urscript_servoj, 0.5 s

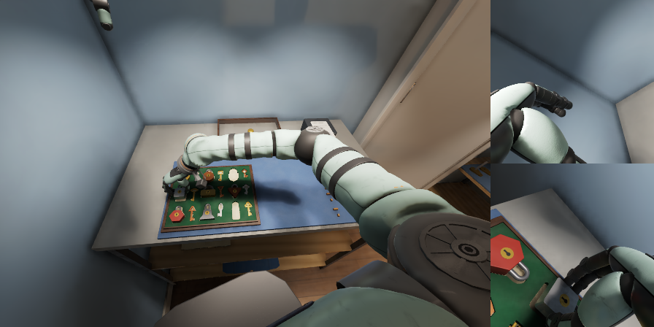R joints 71 32 -73 86 92 -53 6, 484 38 47, 0 0 -100, 29 96 0, 29, tips 13 17 104, 20 59 106, 6 59 105. L joints 150 42 -102 83 132 -100 100, 480 28 515, 13 15 -98, -98 -10 -15, 81, tips 13 10 103, 18 -89 104, 3 -90 105. Torso joints 288. Base. Head -22 45. Camera 110 -31 564, 60 -27 -76, -38 -93 3
servoj([1.2390, 0.5514, -1.2818, 1.4943, 1.5982, -0.9196, 0.1029]) # right
rq_move(163) # right
set_thumb([0.013, 0.017, 0.104]) # right
set_index([0.020, 0.059, 0.106]) # right
set_middle([0.006, 0.059, 0.105]) # right
servoj([2.6168, 0.7310, -1.7817, 1.4521, 2.3123, -1.7486, 1.7538]) # left
rq_move(0) # left
set_thumb([0.013, 0.010, 0.103]) # left
set_index([0.018, -0.089, 0.104]) # left
set_middle([0.003, -0.090, 0.105]) # left
set_torso([0.288])
set_base([0.000, 0.000, 0.0000])
set_head([-0.3877, 0.7802])

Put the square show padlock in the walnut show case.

servoj([1.2198, 0.5365, -1.2895, 1.4790, 1.5689, -0.9008, 0.1052]) # right
rq_move(209) # right
set_thumb([0.014, 0.031, 0.101]) # right
set_index([0.019, 0.052, 0.104]) # right
set_middle([0.005, 0.052, 0.103]) # right
set_base([0.000, 0.000, 0.0002])
